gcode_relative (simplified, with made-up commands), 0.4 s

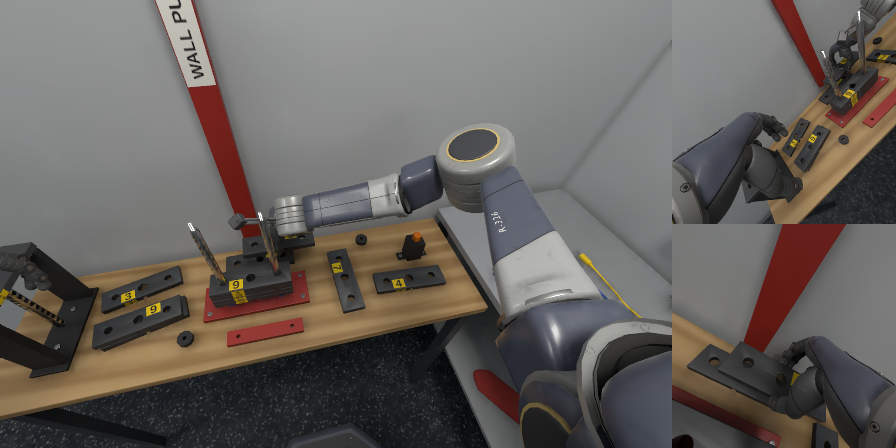R 596 29 843, 3 16 -99, 100 0 3, 49, tips 14 14 125, 23 77 126, 7 78 125, -10 40 59, -21 40 54. L 372 370 1054, 0 -1 -100, -97 26 0, 67, tips 15 -5 124, 24 -88 126, 6 -88 125, -9 -40 66, -22 -39 60. Base. Head -12 48. Camera 112 -15 1415, 65 -15 -74, -22 -98 0

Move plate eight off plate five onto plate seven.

T1 G91 G1 X0.1 Y-0.1 Z92.7 A0.0 B0.0 C0.0 S34.0
T1 M100 (ring) 0.1 0.9 -1.2
T1 M100 (little) -0.4 1.0 -1.4
T2 G91 G1 X-0.5 Y-0.1 Z0.2 A0.0 B0.0 C0.0 S67.9
